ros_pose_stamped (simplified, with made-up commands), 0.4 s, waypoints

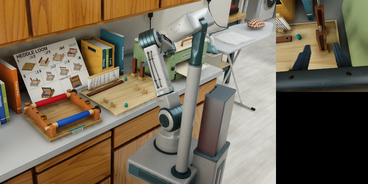R 485 -448 133, 70 -15 -69, -20 -98 0, 46. Base. Camera -546 1293 1017, 47 -75 -47, -83 -55 5
pose: {position: {x: 0.4847, y: -0.4480, z: 0.1331}, orientation: {x: 0.916, y: -0.095, z: 0.389, w: 0.039}}
gripper: {position: 0.0457}
base: {forward: 0.0000, left: 0.0000, turn_left: 0.000}

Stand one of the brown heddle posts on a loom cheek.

pose: {position: {x: 0.5254, y: -0.4567, z: 0.0935}, orientation: {x: 0.915, y: -0.097, z: 0.390, w: 0.044}}
